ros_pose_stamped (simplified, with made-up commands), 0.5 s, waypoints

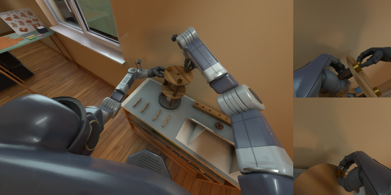R 659 -13 323, 0 0 -100, 79 -61 0, 16, tips 10 32 123, 24 62 125, 5 63 125, -10 43 56, -22 42 51. L 625 102 262, -21 -98 0, -98 21 0, 14, tips 15 -32 124, 24 -61 125, 6 -62 125, -10 -43 56, -22 -42 51. Base. Head 23 55. Camera 101 29 723, 53 23 -82, 39 -92 0
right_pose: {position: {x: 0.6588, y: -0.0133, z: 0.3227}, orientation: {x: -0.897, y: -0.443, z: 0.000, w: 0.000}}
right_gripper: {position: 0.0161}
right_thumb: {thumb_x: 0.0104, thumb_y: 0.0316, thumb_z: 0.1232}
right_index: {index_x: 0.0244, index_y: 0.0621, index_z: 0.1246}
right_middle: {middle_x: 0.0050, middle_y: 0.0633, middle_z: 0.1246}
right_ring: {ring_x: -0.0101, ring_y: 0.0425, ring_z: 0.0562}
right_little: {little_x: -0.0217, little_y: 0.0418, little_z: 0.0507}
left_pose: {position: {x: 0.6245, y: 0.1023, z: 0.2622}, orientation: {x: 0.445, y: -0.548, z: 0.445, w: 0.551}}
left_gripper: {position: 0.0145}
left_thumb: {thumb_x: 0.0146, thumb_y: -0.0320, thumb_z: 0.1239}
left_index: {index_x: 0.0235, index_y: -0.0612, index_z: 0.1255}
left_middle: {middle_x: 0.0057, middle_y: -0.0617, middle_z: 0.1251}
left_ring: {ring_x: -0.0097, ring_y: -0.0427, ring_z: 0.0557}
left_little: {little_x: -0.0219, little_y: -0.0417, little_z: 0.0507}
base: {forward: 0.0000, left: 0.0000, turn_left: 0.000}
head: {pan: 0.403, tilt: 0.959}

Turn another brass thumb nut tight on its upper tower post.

right_pose: {position: {x: 0.6583, y: -0.0129, z: 0.3210}, orientation: {x: -0.922, y: -0.388, z: 0.001, w: 0.000}}
right_gripper: {position: 0.0011}
right_thumb: {thumb_x: 0.0284, thumb_y: 0.0645, thumb_z: 0.1072}
right_index: {index_x: 0.0203, index_y: 0.0453, index_z: 0.1177}
right_middle: {middle_x: 0.0050, middle_y: 0.0481, middle_z: 0.1178}
right_ring: {ring_x: -0.0104, ring_y: 0.0424, ring_z: 0.0560}
right_little: {little_x: -0.0213, little_y: 0.0419, little_z: 0.0506}
left_pose: {position: {x: 0.6244, y: 0.1024, z: 0.2621}, orientation: {x: 0.445, y: -0.548, z: 0.445, w: 0.551}}
left_gripper: {position: 0.0000}
left_thumb: {thumb_x: 0.0169, thumb_y: -0.0556, thumb_z: 0.1149}
left_index: {index_x: 0.0214, index_y: -0.0467, index_z: 0.1204}
left_middle: {middle_x: 0.0054, middle_y: -0.0532, middle_z: 0.1217}
left_ring: {ring_x: -0.0107, ring_y: -0.0423, ring_z: 0.0559}
left_little: {little_x: -0.0216, little_y: -0.0417, little_z: 0.0507}
base: {forward: -0.0001, left: -0.0001, turn_left: 0.000}
